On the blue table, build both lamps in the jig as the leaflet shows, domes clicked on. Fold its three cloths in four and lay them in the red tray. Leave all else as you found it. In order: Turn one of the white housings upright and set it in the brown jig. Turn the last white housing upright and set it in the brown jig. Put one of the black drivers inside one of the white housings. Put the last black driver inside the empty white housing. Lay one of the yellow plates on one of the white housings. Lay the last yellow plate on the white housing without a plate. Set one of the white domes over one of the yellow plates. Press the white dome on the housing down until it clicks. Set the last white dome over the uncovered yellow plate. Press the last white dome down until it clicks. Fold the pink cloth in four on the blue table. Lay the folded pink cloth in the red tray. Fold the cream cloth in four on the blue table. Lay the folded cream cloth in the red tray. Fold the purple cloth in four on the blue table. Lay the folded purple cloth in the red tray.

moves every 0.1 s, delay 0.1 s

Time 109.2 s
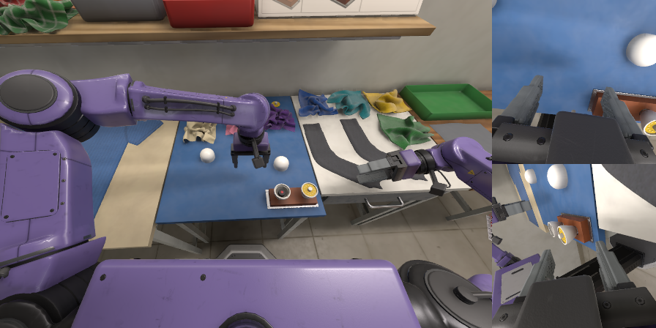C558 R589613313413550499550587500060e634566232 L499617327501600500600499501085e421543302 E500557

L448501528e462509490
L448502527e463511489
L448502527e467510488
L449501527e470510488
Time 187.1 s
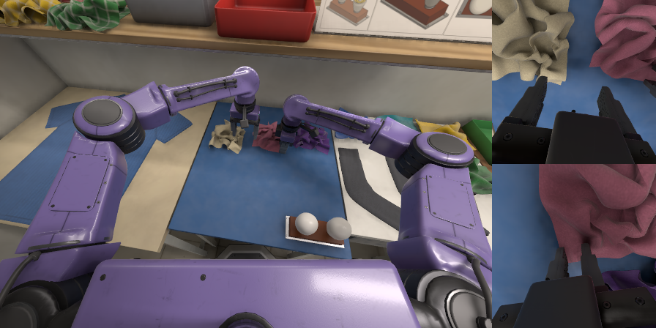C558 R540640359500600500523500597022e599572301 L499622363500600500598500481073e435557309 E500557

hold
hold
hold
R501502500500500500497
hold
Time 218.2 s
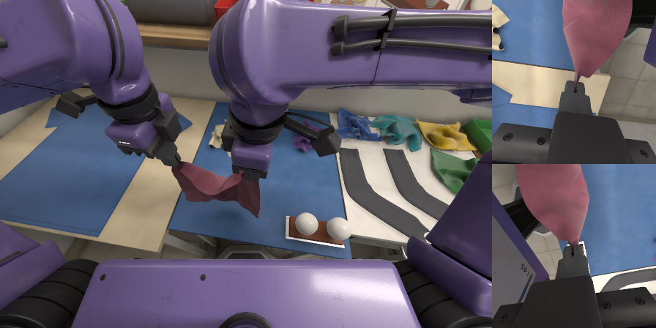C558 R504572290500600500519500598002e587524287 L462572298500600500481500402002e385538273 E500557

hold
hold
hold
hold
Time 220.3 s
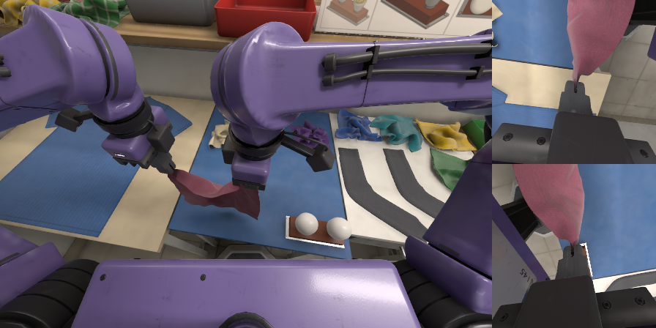C558 R503578287500600500519500598002e587526290 L457578296500600500481500402002e379545269 E500557

R500513495 L489513496
R500510496 L491510497
R500506497 L495506498
hold
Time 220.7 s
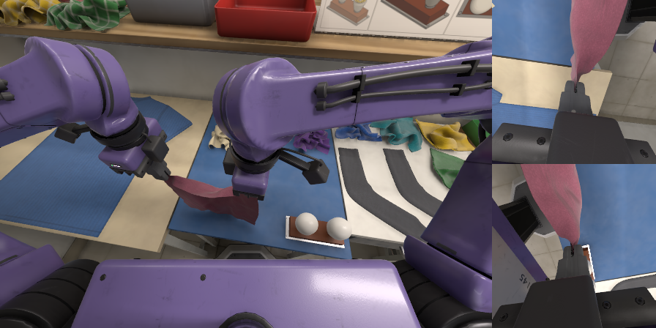C558 R503582285500600500519500598002e587527290 L453582295500600500481500402002e377548267 E500557

hold
hold
hold
hold
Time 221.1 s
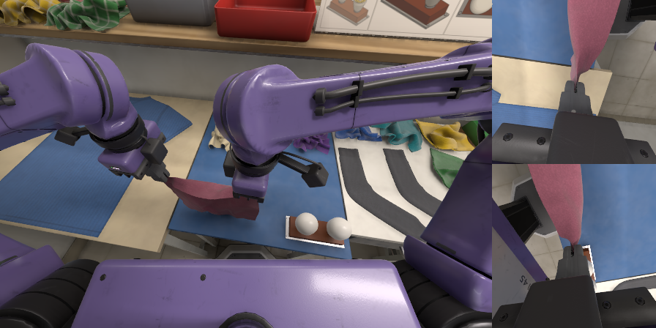C558 R503583285500600500519500598002e587527290 L452583295500600500481500402002e376548266 E500557

hold
hold
hold
R501503503 L500502503
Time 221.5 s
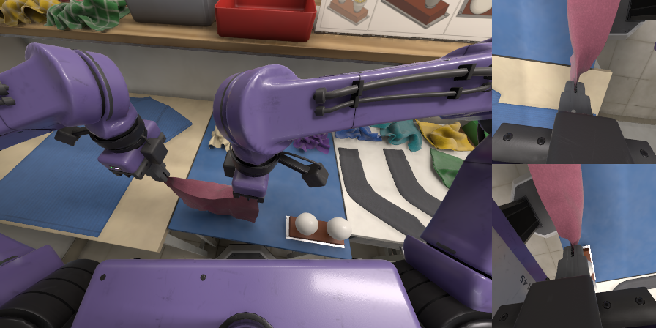C558 R503583285500600500519500598002e587527290 L452583295500600500481500402002e376548266 E500557

R502506507500500499500 L501506507
R504511512 L501511513500501500500
R505514517e504513508 L502515517
R506518521 L503518521501501500500
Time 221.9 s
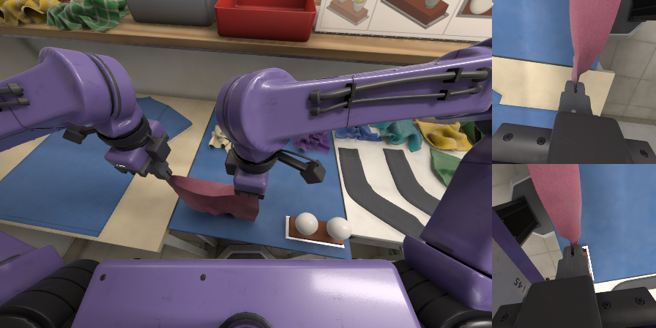C558 R504586288501600500519500598002e588529292 L453586298500600500481500402002e377549268 E500557

R506521524 L504521524
R505523525 L505523526
R505524525 L505524526
R505524525 L505523525
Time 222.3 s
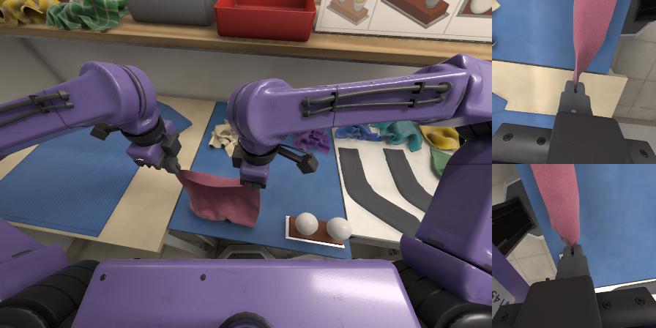C558 R506594297501600500519500598002e590535295 L454594307500600500480500402002e379552273 E500557

R505524525e505520509 L505523525e507512516
R505523525e504520509 L506523525
R505523525e504521509 L505524526
R506523526 L505524526
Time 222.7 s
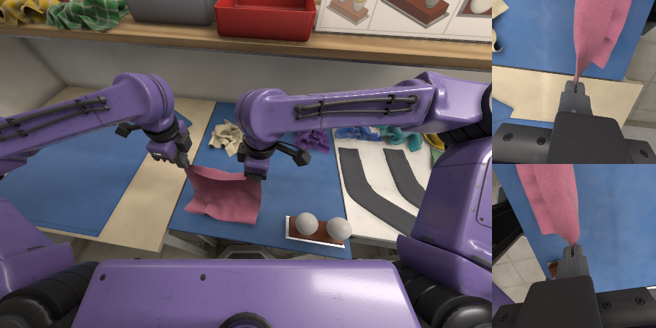C558 R508602306501600500519500598002e591542298 L456602316500600500480500402002e381556279 E500557

R506524526 L505523525
R506523526 L506523525
R505523525 L505522526
R505523525e501519506 L505523526
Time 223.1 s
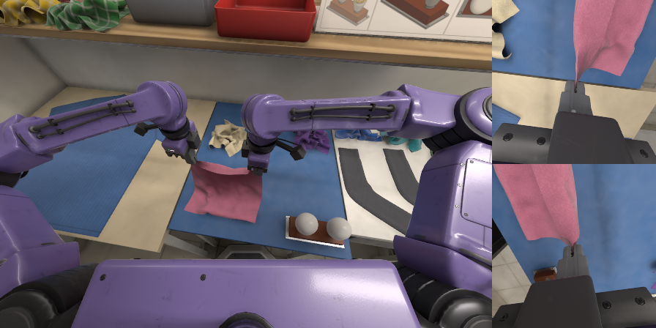C558 R510611315501600500519500598002e592548301 L458610325500600500480500402002e385559284 E500557

R505522525e500520506 L505522526
R505521524 L505521523
R504518521 L505518521
R503515516 L503514516e508511509
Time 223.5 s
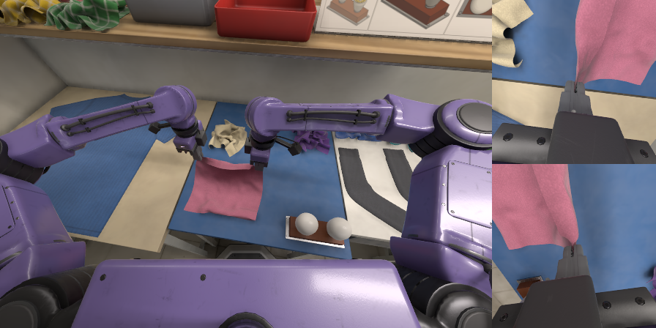C558 R512618323501600500519500598002e592555302 L460618333500600500480500402002e388562289 E500557

R502510511 L502510512
R502506506 L501506506
hold
hold
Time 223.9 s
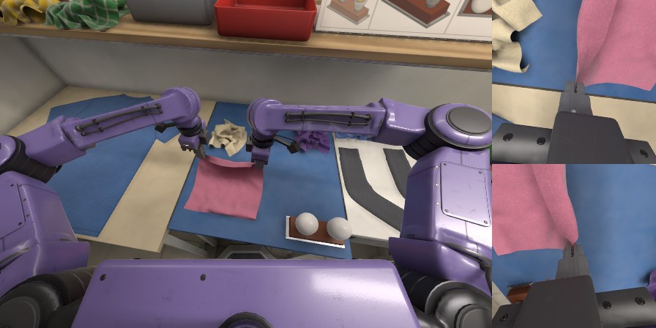C558 R512621326501600500519500598002e592556303 L460620337500600500480500402002e390565291 E500557

R500499500
hold
hold
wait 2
R500501503 L501501504
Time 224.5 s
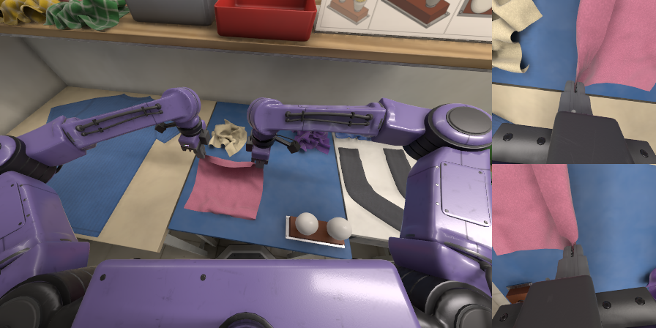C558 R512621326501600500519500598002e592556303 L460620337500600501480501402002e390565291 E500557

R501502507 L501502508
R502504514 L502504514
R503504518 L503505517
R504505521 L504505520500499500500
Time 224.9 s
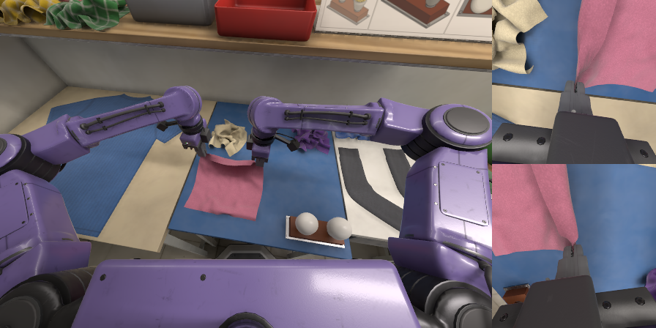C558 R513622330501600500519500598002e591557303 L461621341500600500480500402002e392565293 E500557

R504505521e500509502 L504505520
R504505521 L504505521
R504505520500500501500 L503505520
R503504517 L503505517
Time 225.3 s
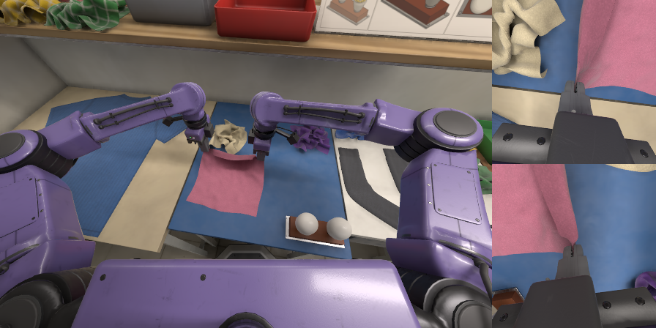C558 R514624338500600500519500598002e590560304 L462624348500600500481500402002e396566296 E500557

R502503513 L502504513e509506507
R501501507 L502502507500500500500
hold
hold
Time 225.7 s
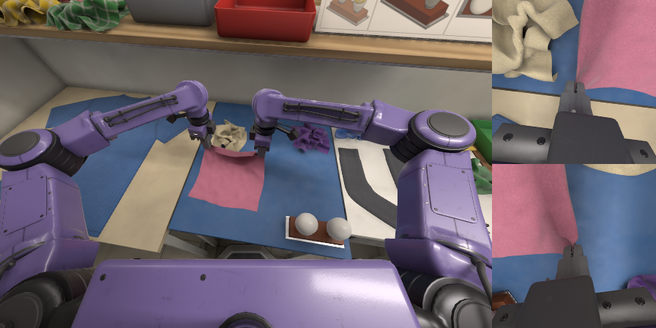C558 R515625341500600500519500598002e590561305 L463625351500600500481500402002e398568298 E500557

R500500500
hold
R500500500
R500499497 L499499497
R499498493 L498498493
R498497487 L497497488
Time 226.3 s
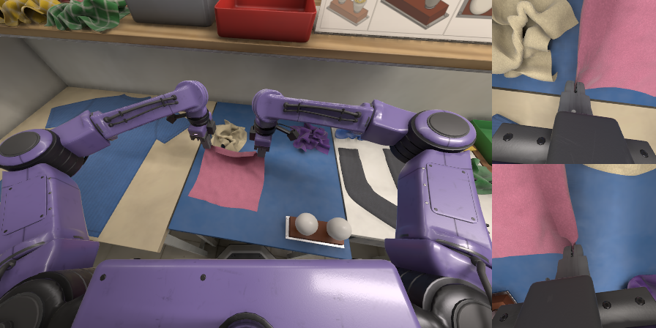C558 R515625341500600500519500598002e590561304 L463625351500600500481500402002e398568298 E500557

R496496481 L496496483
R496495477e504494497 L496494479
R495494474e504495497 L495493476
R495495472e502496498 L495494475
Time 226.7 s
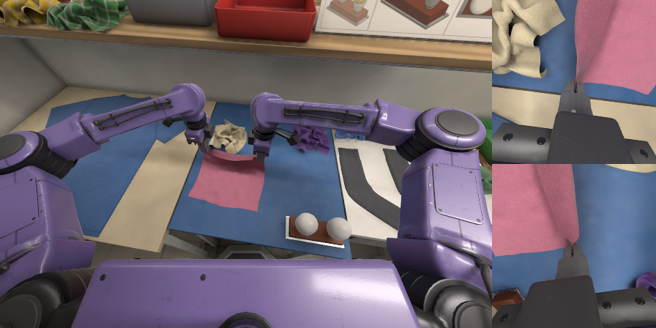C558 R513623334500600500519500598002e591559304 L461623345500600500481500402002e395566295 E500557

R495497472e502495498 L495497474
R495501472500500499500e501496499 L495501475
R495505473e502497499 L495505475
R494507473 L494508475
